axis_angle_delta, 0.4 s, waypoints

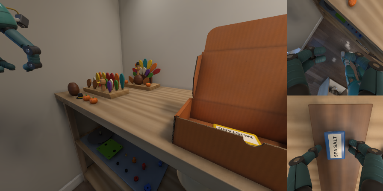R 503 -616 935, 9 -5 -99, -54 -84 -1, 70, tips 0 -44 146, 12 43 147, -12 43 147. L 454 319 1067, 18 0 -98, 0 -100 0, 42, tips 0 30 129, 12 -29 130, -12 -29 130. Base. Head 0 17. Camera 202 0 1080, 96 0 -30, 0 -100 0

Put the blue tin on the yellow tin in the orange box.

right position: 0.0 0.0 -0.3; rotation: -0.02 0.71 0.71 0.7; gripper: 6.0; thumb: 0.0 0.4 0.0; index: 0.0 -0.5 0.0; middle: 0.0 -0.5 0.0
left position: 0.0 0.1 0.0; rotation: -0.05 -0.99 -0.09 0.4; gripper: 4.3; thumb: 0.0 0.0 0.0; index: 0.0 0.0 0.0; middle: 0.0 -0.1 0.0
base: 0.0 0.0 0.0
head: 0.2 0.1
